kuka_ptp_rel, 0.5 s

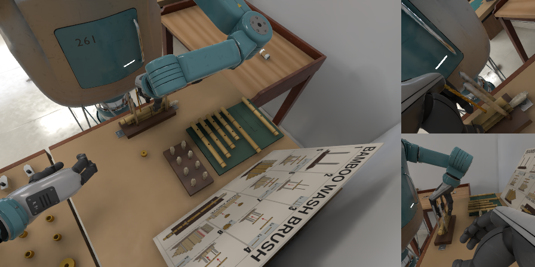R joints 97 59 -109 94 151 -71 -40, 375 -204 133, -71 27 -65, 35 94 0, 28, tips 15 26 124, 24 68 126, 6 68 125. L joints 75 20 -83 111 105 -94 -85, 274 45 69, 0 -2 -100, 100 4 -1, 12, tips 15 -28 124, 15 -67 126, 6 -43 71. Torso joints 263. Base. Camera 678 -138 586, -39 39 -84, 60 79 9

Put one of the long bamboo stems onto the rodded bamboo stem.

R: PTP_REL {A1 -0.07, A2 -0.14, A3 -0.02, A4 -0.07, A5 -0.01, A6 0.08, A7 0.02}
L: PTP_REL {A1 7.90, A2 6.02, A3 8.92, A4 4.78, A5 11.97, A6 -1.95, A7 10.21}
L: GRIP(12.0)
L: SET_thumb({thumb_x -0.3, thumb_y -1.6, thumb_z 0.2})
L: SET_index({index_x 0.4, index_y 2.1, index_z -0.1})
L: SET_middle({middle_x 0.4, middle_y 0.5, middle_z 2.2})
